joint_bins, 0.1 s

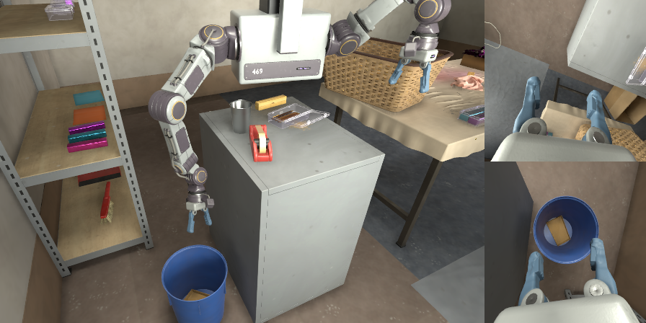R joints 59 40 22 84 -20 37 -94, 263 -331 444, 45 -4 -89, 57 -76 32, 72. L joints 155 38 43 109 73 -43 78, 355 254 942, 4 -3 -100, -94 -35 -2, 72. Torso joints 325. Base. Camera 1010 -336 1204, -81 17 -56, 21 98 0

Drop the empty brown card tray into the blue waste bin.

128 128 128 128 128 128 128 255 128 128 128 128 128 128 128 255 128 128 128 128
